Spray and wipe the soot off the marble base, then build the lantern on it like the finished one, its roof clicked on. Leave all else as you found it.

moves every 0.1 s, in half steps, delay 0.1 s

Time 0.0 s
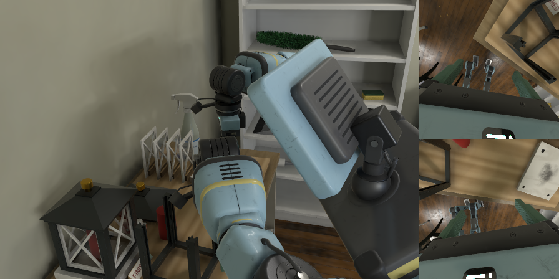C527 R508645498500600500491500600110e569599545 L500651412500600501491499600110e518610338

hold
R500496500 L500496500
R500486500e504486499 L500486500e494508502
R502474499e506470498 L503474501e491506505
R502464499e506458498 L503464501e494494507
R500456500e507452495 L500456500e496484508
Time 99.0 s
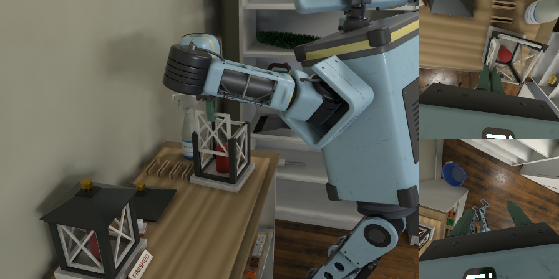C527 R641620667500600500595500531077e706565625 L496642545501600500542499591005e483576470

L499574498
L499562498e493520511
L500544500
L500528500
L500514500
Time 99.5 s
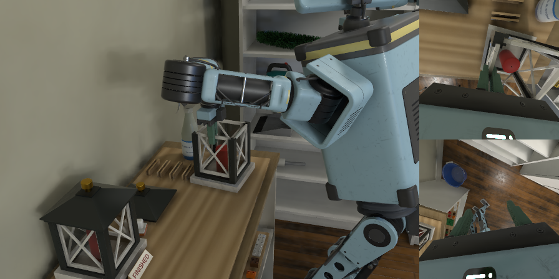C527 R641620667500600500595500531077e706565625 L496659545501600500543499590005e482581472

hold
hold
L499502498500500500521
L499496498
L498492501
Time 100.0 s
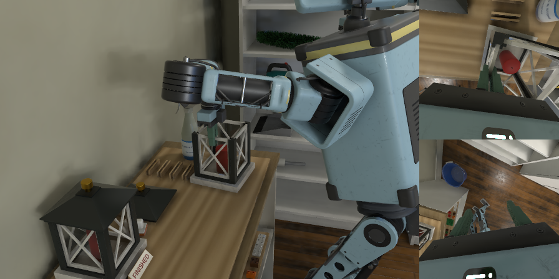C527 R641620667500600500595500531077e706565625 L496659545501600500543499590017e482581472

L500488500
L500476500
L498458501
L496434500
L487422494499500498529e511470483
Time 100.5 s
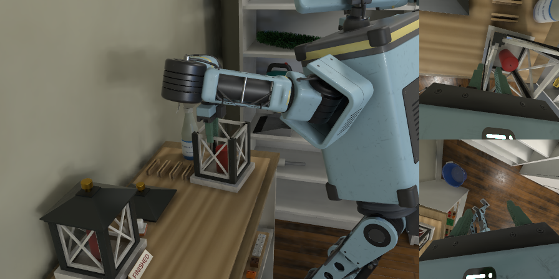C527 R641620667500600500595500531077e706565625 L496651545501600501543499590026e483578470

L457446482499498498500e512486470
L424480469500494500500e508506463
L409500462498494501500
L407502462500496500500
L411516461500494500500
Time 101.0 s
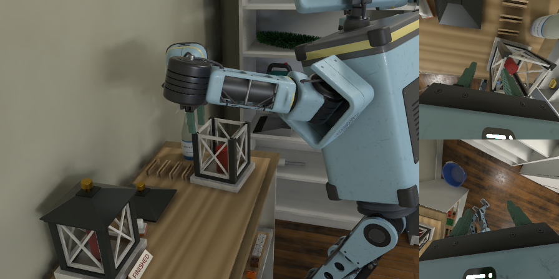C527 R641620667500600500595500531077e706565625 L479642538501600500540499592055e485579461

L413526462499494503500
L419540466499494503500e499516492
L422552469501494502500
L427560470500494500500
L431564470498496501500
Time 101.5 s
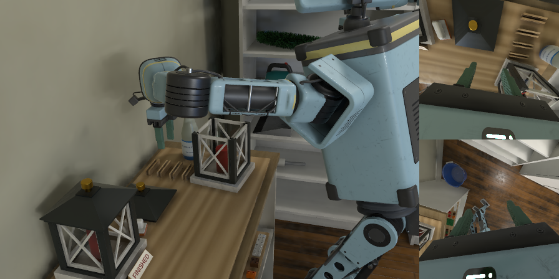C527 R641620667500600500595500531077e706565625 L456652528501600500534499594055e484585458

L432562472499496503500
L437558474501496502500
L452546480501496502500
L467530485
L483514494
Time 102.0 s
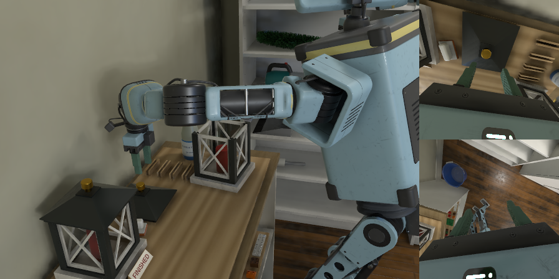C527 R641620667500600500595500531077e706565625 L440667521501600500531500595055e482591461

L496504500500498500500
hold
hold
hold
L500516500501500502500
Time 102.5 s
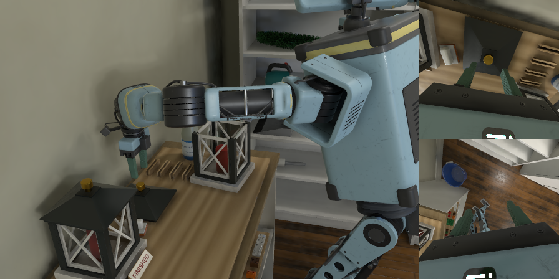C527 R641620667500600500595500531077e706565625 L438668521501600500530500595055e482592462

L497536499
L496552500499500503500
L496556500
L497548499501498502500
L500536500
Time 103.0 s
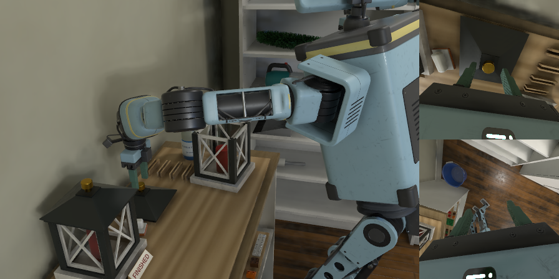C527 R641620667500600500595500531077e706565625 L437681521499600500529500596055e481597464

L500520500
hold
hold
L500500500500500500460
L500500500500500500460
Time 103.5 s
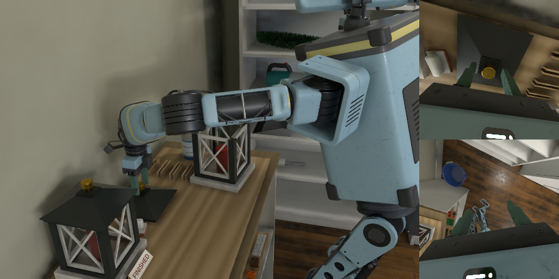C527 R641620667500600500595500531077e706565625 L437683521499600500529500596053e481598465

L500500500500500500460
L500500500500500500462
hold
hold
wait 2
L500478500
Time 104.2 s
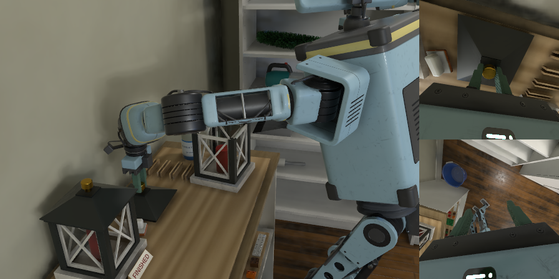C527 R641620667500600500595500531077e706565625 L437684521499600500529500596027e481598465

L501454502
L507428506500502500500
L514410510
L521402516500504500500e507464485
L526402518e507464489
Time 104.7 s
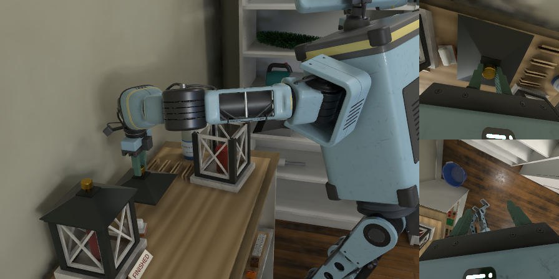C527 R641620667500600500595500531077e706565625 L440663523499600500531500595027e483591460

L529402519499504498500e507468491
L529402519501504497500e507466495
L532406522502504499500e506464500
L538412528500506500500
L552424536
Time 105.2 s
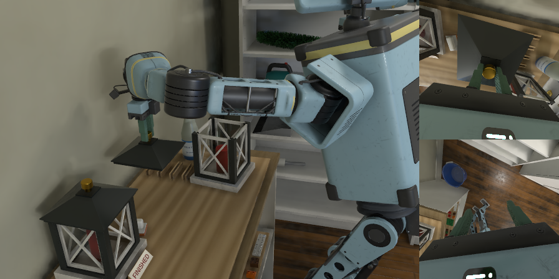C527 R641620667500600500595500531077e706565625 L449637529499600501535499594027e484582459

L565442544500504500500
L577464552500506500500
L582484555499506498500e499480530
L585498556501504497500e498478535
L585506556502504499500e498480539
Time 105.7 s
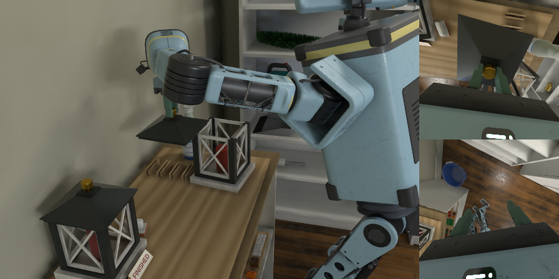C527 R641620667500600500595500531077e706565625 L468629541499600500539500592027e484577465

L584512554500504500500
L579514552500504500500
L560514541501504497500
L540510528
L519504512
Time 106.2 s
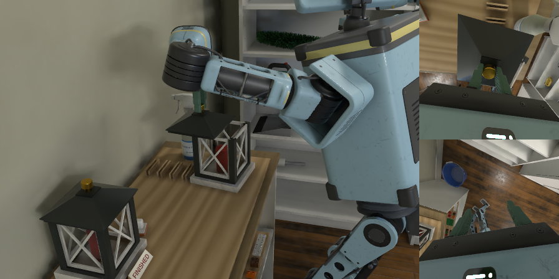C527 R641620667500600500595500531077e706565625 L489632555500600501542499591027e483573477

hold
L500498500
L500500500
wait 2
L517502504
L532504512499500503500e504488516
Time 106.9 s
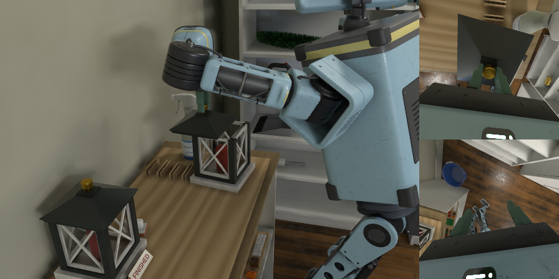C527 R641620667500600500595500531077e706565625 L490632555500600501542499591027e483573478

L542506516e503486526
L547506517498500501500e503488526
L544508514498500501500
L537508512
L520510508
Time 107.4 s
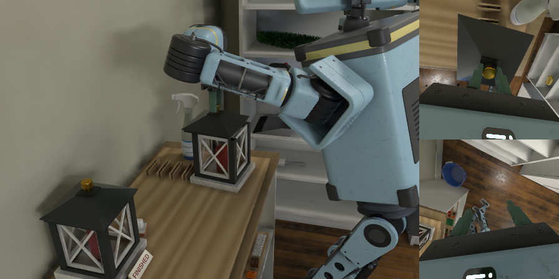C527 R641620667500600500595500531077e706565625 L502635559498600500542501591027e484570486

L510518503
L502520499
L500516500
L498510501
hold
